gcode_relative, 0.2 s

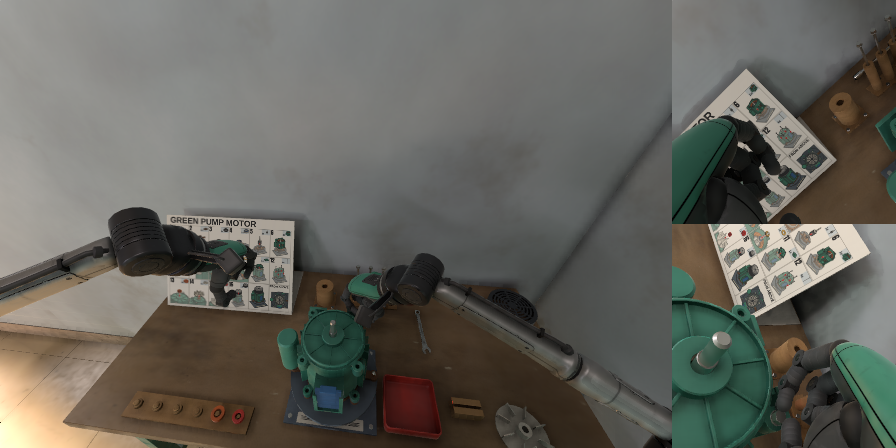R 440 -7 211, 0 -1 -100, 71 71 0, 0, tips 11 40 106, 23 56 108, 6 44 70, -10 41 63, -22 41 57. L 401 231 317, 1 -1 -100, -99 15 -1, 21, tips 17 -22 106, 17 -72 107, 7 -43 74, -10 -40 66, -21 -39 60. Base. Camera 99 10 692, 82 9 -57, 11 -99 0

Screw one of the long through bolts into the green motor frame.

T1 G91 G1 X0.0 Y0.0 Z0.0 A0.0 B0.0 C0.0 S0.4
T1 M100 (thumb) 1.1 -0.4 -0.1
T2 G91 G1 X0.0 Y0.0 Z0.0 A0.0 B0.0 C0.0 S21.3
